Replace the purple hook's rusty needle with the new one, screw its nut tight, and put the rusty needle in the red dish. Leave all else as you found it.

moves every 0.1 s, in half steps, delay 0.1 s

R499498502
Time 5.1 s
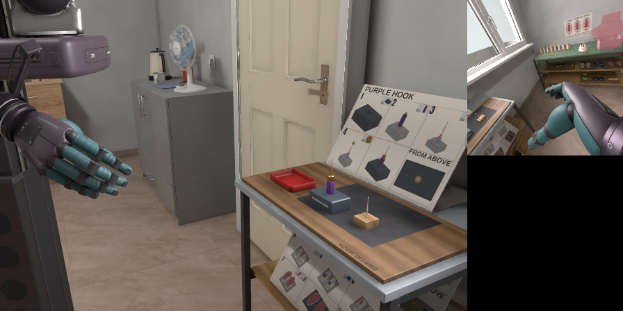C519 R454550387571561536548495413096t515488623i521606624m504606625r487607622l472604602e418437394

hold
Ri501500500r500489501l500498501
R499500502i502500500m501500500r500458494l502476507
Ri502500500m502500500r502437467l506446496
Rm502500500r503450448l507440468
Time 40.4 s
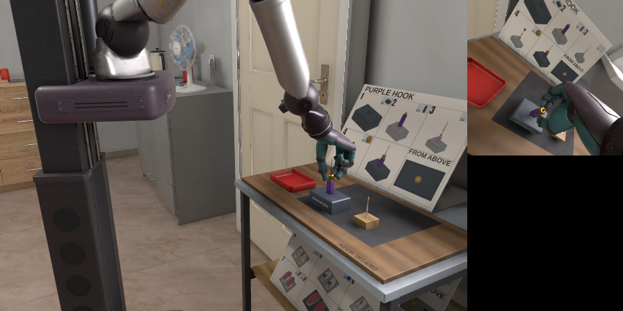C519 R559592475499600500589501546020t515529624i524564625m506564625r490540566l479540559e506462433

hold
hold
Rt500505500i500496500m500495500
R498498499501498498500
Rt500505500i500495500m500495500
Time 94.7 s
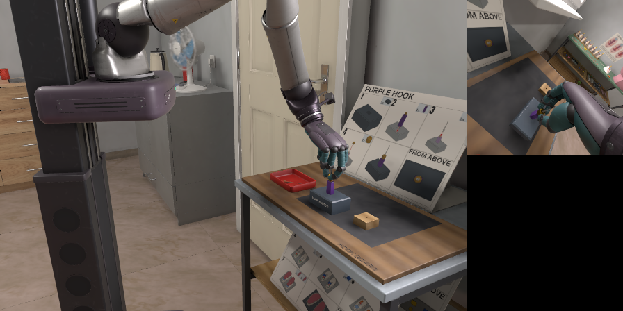C519 R559592476501600501542501409006t514534624i524555625m506554625r490543556l478541551e518480443

R497498501499650502500
R499498502499650502500
R499498502500652500500
R499498502500652500500
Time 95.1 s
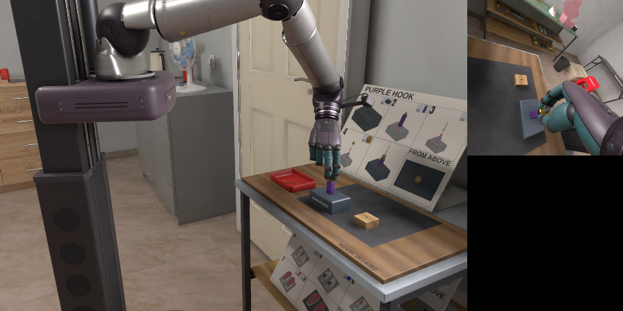C519 R559592476500600500469500405006t514534624i525556625m506555625r490543556l478541551e522488447

R500500500502652501500t505516495m500497498
R500498500502652501500
R501498498502652501500
R501498498502650501500
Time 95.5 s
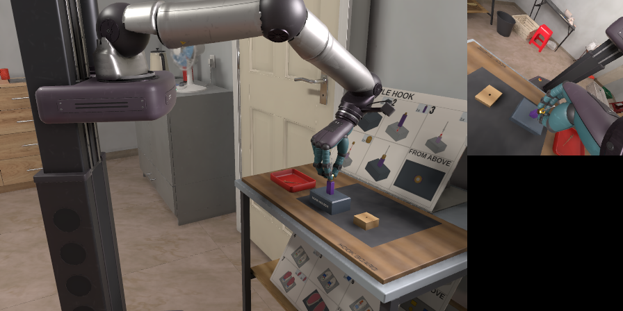C519 R559592477501600500407500463006t515535624i525556626m506555625r490543556l478541551e522498444

R499498497502650501500
R499498497500652500500
R499498497502652501500
R499498497502652501500
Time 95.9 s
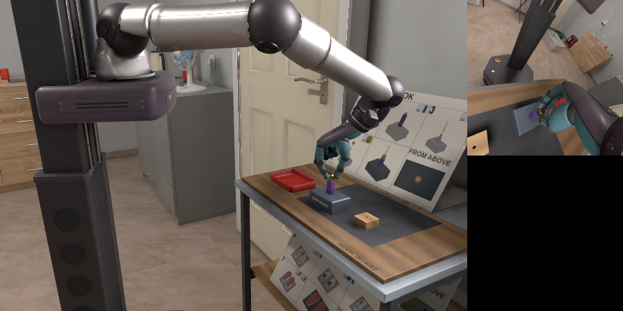C519 R560592477500600499411501546006t515535624i525556626m506555625r490543556l478541551e516501430

R499500497502652501500e405496379
R499498497503654499500
R499498497503654499500
R498498499501652498500
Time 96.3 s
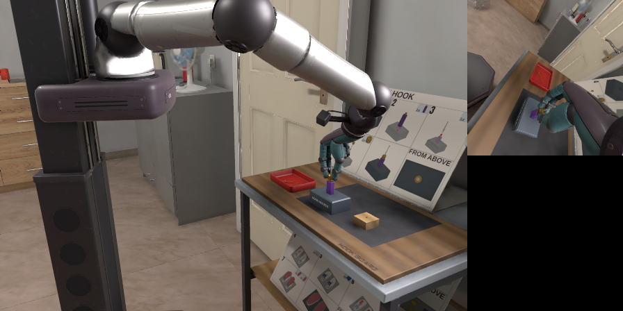C519 R560592476500600499478501598006t515535624i525557626m506555625r490543556l478541551e502499411

R497500501501650498500
R495500502503644499500
R496498500503624497500e558336649
R496496500502598496500
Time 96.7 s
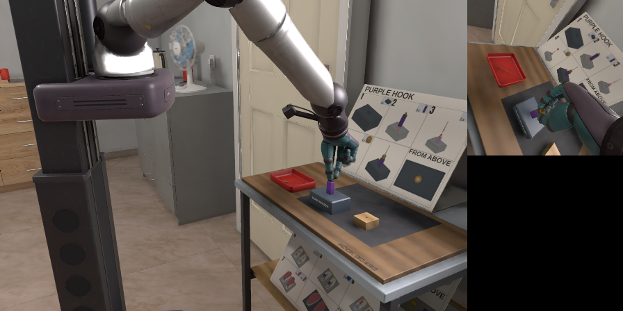C519 R560592476498600499560502580006t515535624i525556625m506555624r490543556l478541551e499478412

R498496499500562496500
R498496499499532497500
hold
hold
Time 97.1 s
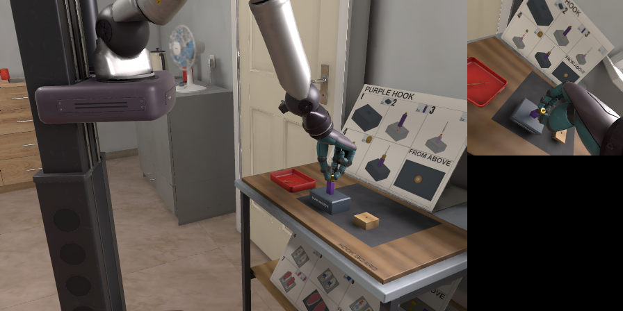C519 R560592476499600501588500547006t514535624i525557626m506556625r490543556l478541551e506462432

Rt505515495i497489497
hold
Rt503508497i498494498m500498499
Rt500501500i500500499m500499500
